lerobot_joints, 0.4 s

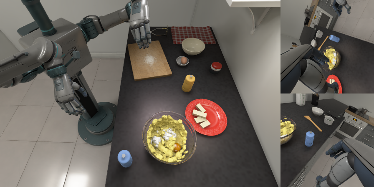R joints 140 58 74 133 48 120 -98, 432 -150 217, 21 23 -95, 67 -74 -3, 63, tips 15 11 122, 21 88 123, 4 92 123, -12 94 119, -28 93 102. L joints 106 50 124 94 60 119 114, 501 173 354, 31 18 -93, -35 93 7, 60, tips 15 -11 122, 21 -85 123, 4 -88 123, -12 -90 120, -28 -90 104. Torso joints 778. Camera 807 -244 714, -35 44 -83, 80 60 -2
{"right_j1.pos": 140.5, "right_j2.pos": 58.4, "right_j3.pos": 74.4, "right_j4.pos": 133.4, "right_j5.pos": 48.1, "right_j6.pos": 119.8, "right_j7.pos": -97.9, "right_grip.pos": 68, "right_thumb_x.pos": 15.1, "right_thumb_y.pos": 11.4, "right_thumb_z.pos": 122.2, "right_index_x.pos": 20.9, "right_index_y.pos": 88.1, "right_index_z.pos": 122.9, "right_middle_x.pos": 4.0, "right_middle_y.pos": 91.8, "right_middle_z.pos": 122.8, "right_ring_x.pos": -12.5, "right_ring_y.pos": 93.9, "right_ring_z.pos": 119.5, "right_little_x.pos": -27.5, "right_little_y.pos": 93.3, "right_little_z.pos": 102.4, "left_j1.pos": 106.4, "left_j2.pos": 50.4, "left_j3.pos": 123.6, "left_j4.pos": 94.1, "left_j5.pos": 60.5, "left_j6.pos": 119.4, "left_j7.pos": 113.7, "left_grip.pos": 64, "left_thumb_x.pos": 15.0, "left_thumb_y.pos": -11.5, "left_thumb_z.pos": 122.3, "left_index_x.pos": 21.2, "left_index_y.pos": -85.2, "left_index_z.pos": 123.3, "left_middle_x.pos": 4.1, "left_middle_y.pos": -87.7, "left_middle_z.pos": 123.0, "left_ring_x.pos": -12.4, "left_ring_y.pos": -89.7, "left_ring_z.pos": 119.6, "left_little_x.pos": -28.1, "left_little_y.pos": -90.1, "left_little_z.pos": 103.6, "t1.pos": 777.9}

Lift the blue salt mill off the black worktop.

{"right_j1.pos": 129.2, "right_j2.pos": 64.2, "right_j3.pos": 68.2, "right_j4.pos": 132.8, "right_j5.pos": 31.3, "right_j6.pos": 107.3, "right_j7.pos": -73.7, "right_grip.pos": 82, "right_thumb_x.pos": 15.1, "right_thumb_y.pos": 2.3, "right_thumb_z.pos": 121.5, "right_index_x.pos": 21.0, "right_index_y.pos": 93.0, "right_index_z.pos": 121.8, "right_middle_x.pos": 4.1, "right_middle_y.pos": 92.9, "right_middle_z.pos": 122.8, "right_ring_x.pos": -12.5, "right_ring_y.pos": 94.1, "right_ring_z.pos": 118.9, "right_little_x.pos": -27.6, "right_little_y.pos": 93.7, "right_little_z.pos": 102.8, "left_j1.pos": 112.0, "left_j2.pos": 35.7, "left_j3.pos": 111.7, "left_j4.pos": 76.4, "left_j5.pos": 68.1, "left_j6.pos": 124.6, "left_j7.pos": 68.6, "left_grip.pos": 73, "left_thumb_x.pos": 15.0, "left_thumb_y.pos": -5.8, "left_thumb_z.pos": 122.2, "left_index_x.pos": 21.2, "left_index_y.pos": -89.1, "left_index_z.pos": 123.3, "left_middle_x.pos": 4.1, "left_middle_y.pos": -89.7, "left_middle_z.pos": 123.0, "left_ring_x.pos": -12.5, "left_ring_y.pos": -89.5, "left_ring_z.pos": 119.6, "left_little_x.pos": -27.3, "left_little_y.pos": -87.7, "left_little_z.pos": 104.4, "t1.pos": 777.8}
